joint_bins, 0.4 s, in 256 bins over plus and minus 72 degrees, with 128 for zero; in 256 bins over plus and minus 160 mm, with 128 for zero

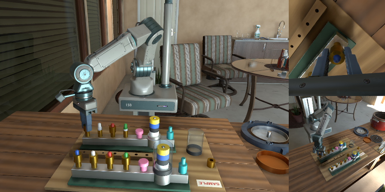R joints -17 51 -57 92 46 64 173, 588 -174 897, 0 0 -100, -70 -72 0, 27. Torso joints 477. Base. Camera 1330 115 1308, -94 -7 -34, -8 100 0

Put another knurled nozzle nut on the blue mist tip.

128 128 128 128 128 128 128 97 128 128 128 128
